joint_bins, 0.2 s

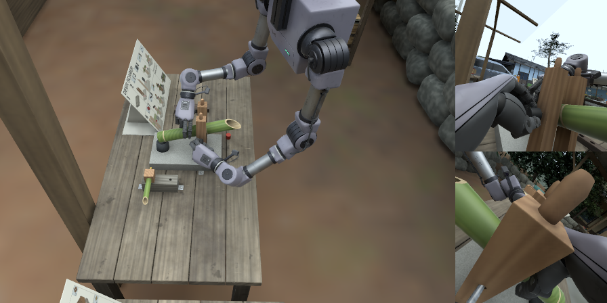R joints 0 2 90 -136 73 104, 418 -69 172, 8 11 -99, 36 92 13, 70, tips 15 4 124, 24 88 126, 5 90 126, -11 41 64, -27 38 58. L joints -3 0 60 -77 67 104, 391 25 179, -7 -90 -42, -81 30 -50, 15, tips 15 -30 124, 22 -60 125, 5 -60 125, -12 -43 55, -28 -40 51. Torso joints 603. Base. Camera 646 1003 1327, -23 -60 -76, -95 31 5

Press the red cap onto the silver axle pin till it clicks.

128 132 146 129 140 140 186 128 129 128 128 128 128 128 127 128 128 128 128 128 128 129 128 128 128 128 128 128 2 128 128 128 128 128 128 128 128 128 128 128 128 128 128 128 128 128 128 128
